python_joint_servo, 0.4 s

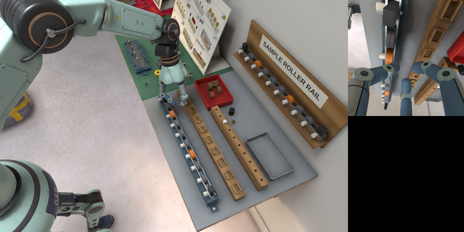R joints -18 43 77 -25 61 51, 559 105 108, 2 -33 -94, 94 -31 13, 24, tips 0 -20 147, 17 10 146, -17 10 147. Torso joints 272. Base. Camera 363 -402 778, 19 55 -81, 92 -39 -5
arm.servo_j([-0.319, 0.752, 1.336, -0.430, 1.057, 0.896])
arm.gripper.move(0.024)
arm.move_thumb(0.000, -0.020, 0.147)
arm.move_index(0.017, 0.010, 0.146)
arm.move_middle(-0.017, 0.010, 0.147)
torso.move(0.272)
base.move(0.000, 0.000, 0.000)

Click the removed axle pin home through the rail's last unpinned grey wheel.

arm.servo_j([-0.226, 0.811, 1.213, -0.363, 1.050, 0.476])
arm.move_index(0.018, 0.010, 0.146)
